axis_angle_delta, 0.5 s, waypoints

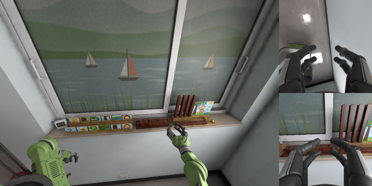R 625 -64 1009, 94 34 0, 34 -94 0, 25, tips 18 -20 147, 18 20 146, -18 20 146, -18 -20 146. L 291 519 840, 17 3 -99, 96 20 17, 50, tips 18 33 146, 18 -33 147, -18 -33 147, -18 33 147. Base. Camera 121 27 1496, 86 25 -45, 28 -96 0

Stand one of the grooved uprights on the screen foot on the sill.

right position: -0.1 0.0 0.1; rotation: 0.06 -1.00 0.04 0.1; gripper: 2.5; thumb: 0.0 0.0 -0.1; index: 0.0 0.0 0.0; middle: 0.0 0.1 0.0; ring: 0.0 -0.1 0.0
left position: -0.1 0.0 0.0; rotation: 0.92 -0.32 -0.24 0.1; gripper: 5.0; thumb: 0.0 -0.1 0.0; index: 0.0 0.0 0.0; middle: 0.0 0.0 0.0; ring: 0.0 0.0 0.0
base: 8.3 -0.5 1.7
